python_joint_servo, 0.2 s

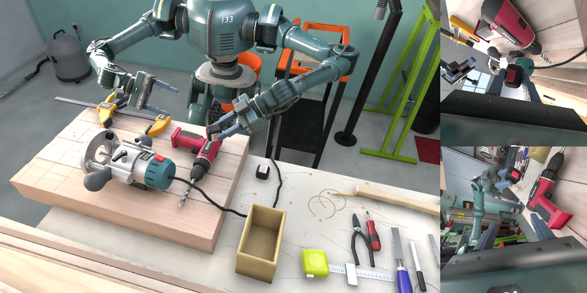R joints 71 39 -65 89 -46 55 -3, 502 -13 251, -5 95 -29, 53 -22 -82, 70. L joints 91 59 -89 94 125 -41 -33, 569 174 235, 41 -75 -52, 83 55 -13, 36. Torso joints 395. Camera 1179 374 803, -68 -22 -70, -30 95 -1
right.servo_j([1.236, 0.673, -1.134, 1.552, -0.808, 0.967, -0.047])
right.gripper.move(0.070)
left.servo_j([1.582, 1.032, -1.548, 1.641, 2.188, -0.723, -0.582])
left.gripper.move(0.036)
torso.move(0.395)

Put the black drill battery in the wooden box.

right.servo_j([1.259, 0.658, -1.123, 1.543, -0.867, 1.011, -0.185])
left.servo_j([1.705, 1.020, -1.703, 1.576, 2.034, -0.682, -0.317])
left.gripper.move(0.000)
